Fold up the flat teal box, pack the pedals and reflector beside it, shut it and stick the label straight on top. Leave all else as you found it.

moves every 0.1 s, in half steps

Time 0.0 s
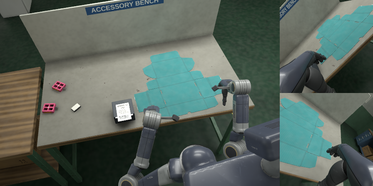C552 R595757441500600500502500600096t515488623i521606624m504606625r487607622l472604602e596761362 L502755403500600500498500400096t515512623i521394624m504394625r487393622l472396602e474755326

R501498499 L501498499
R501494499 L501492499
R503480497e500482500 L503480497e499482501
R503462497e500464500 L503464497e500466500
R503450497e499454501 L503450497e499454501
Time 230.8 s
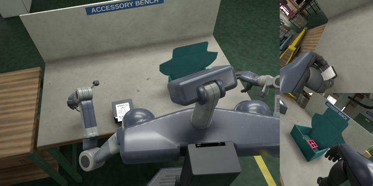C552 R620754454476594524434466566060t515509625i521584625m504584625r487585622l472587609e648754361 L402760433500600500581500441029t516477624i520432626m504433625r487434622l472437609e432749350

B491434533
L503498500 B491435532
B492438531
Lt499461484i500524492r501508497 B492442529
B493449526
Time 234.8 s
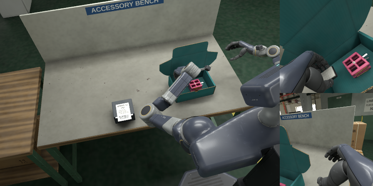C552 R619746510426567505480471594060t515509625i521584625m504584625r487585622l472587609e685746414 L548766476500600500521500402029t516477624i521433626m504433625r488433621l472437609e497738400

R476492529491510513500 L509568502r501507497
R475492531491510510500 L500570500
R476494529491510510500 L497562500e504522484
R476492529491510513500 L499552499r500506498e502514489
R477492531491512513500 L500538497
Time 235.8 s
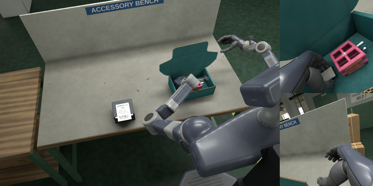C552 R609743524417554508498482598060t515509625i521584625m504584625r487585622l472587609e678743423 L549787477500600500523500403033t516480624i521431626m504432626r488432621l472436609e500747394

L501498499t500503499i500496500m500496500r501496500l500495500
Lt500508500i500491500m500490500r500490500l500487500
Lt500505501m500493500r499492500l500487500
Lt500502501i500495500
hold
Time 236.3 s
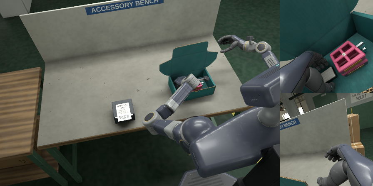C552 R609743524417555508498482598060t515509625i521584625m504584625r487585622l472587609e678743423 L550787477500600500523500403049t515486624i521422626m504422626r488422621l472421609e500747395

Lt500498500
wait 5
R497498497 L497498497
L496498496
hold
hold
hold
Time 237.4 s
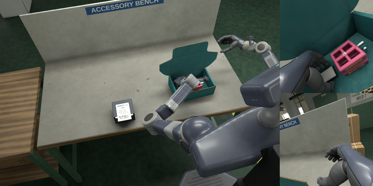C552 R609743524417555508498482598060t515509625i521584625m504584625r487585622l472587609e678743423 L549787477500600500523500403047t516484624i521422626m504422626r488422621l472420609e500747394

L500464497
L500428494
L500414492e490466523
L498416490501500499500t499496500i500505500m500505500r500504500l500504500e488464522
L485416489504502496500t499492500i500509500m500508500r500508500l500507500e480472507
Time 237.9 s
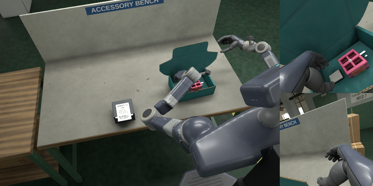C552 R609743524417555508498482598060t515509625i521584625m504584625r487585622l472587609e678743423 L549770475501600501523500403046t515484624i521422626m504423626r488422621l472421609e498741398

L471416487508502491500t500489499i500507499m500503499r500507500e471482490
L457414485513504485500t500498500m500503500r500502500l501502500e463492472
R498496496 L445416483518504481500t500497500i500504500m500505500r500504500l501505500e456498457
L440416486519504479500t500498500m500505500
L443416491519506479500t500496500m500504500r500504500l500504500
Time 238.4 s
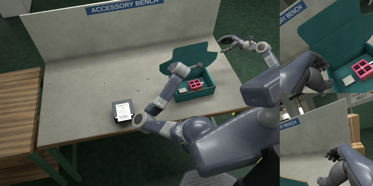C552 R609743524417554508498482598060t515509625i521584625m504584625r487585622l472587609e678743423 L539750473513598512521509403031t515477624i521431625m504431625r488430622l473428609e488738390

L448420504518506481500t501485497i499507498m500504499
L450422519518504481500t500499500i500501500m500501500
L454426536518504481500e486480498
L458428546516504482500
L460430556516504482500
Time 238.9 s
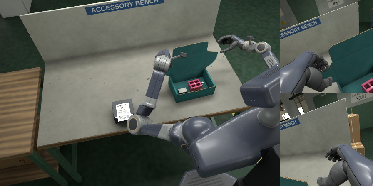C552 R609743524417555508498482598060t515509625i521584625m504584625r487585622l472587609e678743423 L526728479531591526519521404022t515472624i521434626m504434625r488433621l473431609e483735387

L466436555515504484500
L480460533509502490500
L493484510
hold
hold
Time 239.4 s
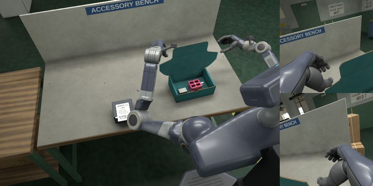C552 R609743524417555508498482598060t515509625i521584625m504584625r487585622l472587609e678743423 L521717489540585533519527406024t515473624i521434626m504434625r488433621l473431609e484731390

L501500496
hold
L522500506t500499500i500501500m500501500r500501500l500501500
R497498497 L562502521
R496500499 L591504531t500496500i500504500m500504500r500504500l500504500e530486544
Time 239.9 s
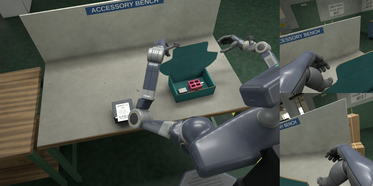C552 R608743524417555508498482598060t515509625i521584625m504584625r487585622l472587609e678743423 L527717491540585533519527406023t515473624i521434626m504434625r488433621l472431609e486731393

R496500499 L593504531t500497500i500503499m500501500e533484544
R496500499 L580504525t501486497i499509498m500504499e533490538
R494498497 L569506517t500498500i500503500m500501500e533494532
R494498497 L559506513t501490497i500506499m500504499r500506500l500506500e528496526
R494498497 L551506509t499503502i500500501m500502501r500503500l500504500e525496523
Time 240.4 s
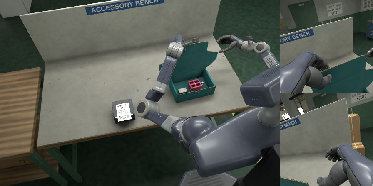C552 R607743524417555508498482598060t515509625i521584625m504584625r487585622l472587609e677743423 L548719498540585533519527406010t515464623i521441625m504438625r488438622l472436609e494728403

R494500497 L536504505t500500501i500504500m500504500r500505500l500505500
R493498499 L517502502t499501502m500504501r500505500l500506500
R493498499 Lt500497500i500505500m500505500
R494498497499502499500e502492504 L498502496t500496500i500504500m500505500r500505500l500506500
R494498497e503492506 L498502496t500495500i500505500m500506500r500505500
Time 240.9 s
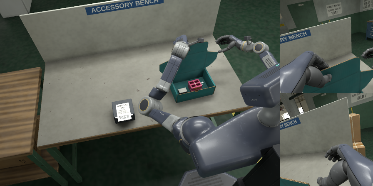C552 R606744524417555508499483599060t515509625i521584625m504584625r487585622l472587609e677743424 L553720499540585533519527406003t515463624i521445626m504444625r488445622l472445609e497728405

Re499496504 Lt500501500i500500499m500505500
R494498497 L500504497t501486494i499509496m501503498r500504500l501503500
R493498499 L500510497t503472486i499517492m501505496
R484500494t500502500i500498500m500499500r500497500l500498500 L499510499t505463479i498522490m501507495
R471500484499498501500t501510499i500494500m500497499 L499508499t504466481i497522489m500508495r501506497
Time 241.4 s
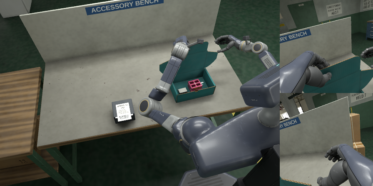C552 R604743524417555509499483599060t515509625i521584625m504584625r487585622l472587609e677742424 L553721499540585533519528406000t517459623i525446625m504448624r488449622l473448610e496729404

R466500469497496500500t500502500i500498500m500499500r500496500l500496500 Lt502467481i493523488m500508495r501507496
R474500455496492499500t501512499i500493500m500496500l500498500 Lt502468482m500509495l501503499
R479502449491486498500t500501500i500498500r500497500l500497500e511498494
R471504446484478496500t502505500i500496500m500498500r500497500l500498500
R460506452481472494500t503512498i500492499m500495499r500496500l500496500
